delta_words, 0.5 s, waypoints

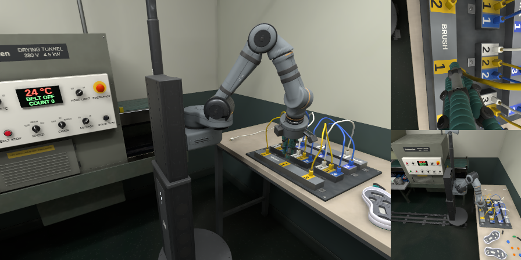R 387 437 856, 13 91 39, 29 -41 86, 17. Base. Camera 1385, -2 34 94, 100 5 0

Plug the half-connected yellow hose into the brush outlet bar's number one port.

R right 2 down 25 away 2 tipnear 1 tipleft 1 close 16 B500500500
